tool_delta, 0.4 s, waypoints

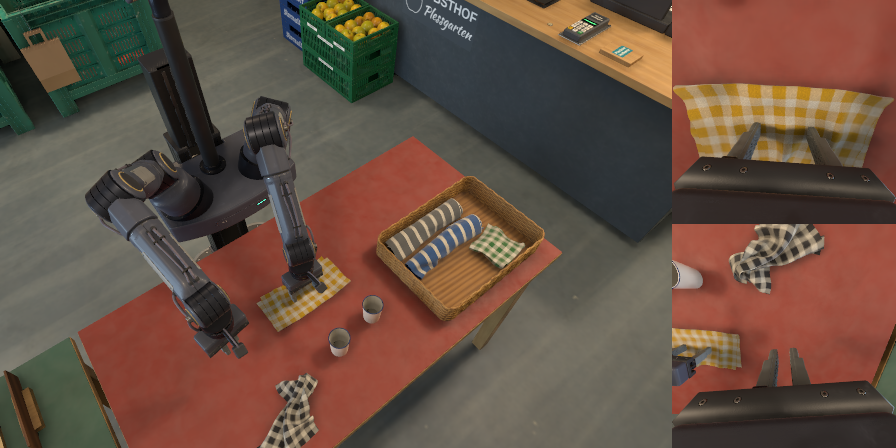R -262 1024 395, 0 100 1, -68 1 -73, 16. L -108 1200 632, 0 100 0, -81 0 -59, 66. Base. Camera 1216, -1 80 59, 100 1 0

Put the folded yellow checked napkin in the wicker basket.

L500500505 B500500500
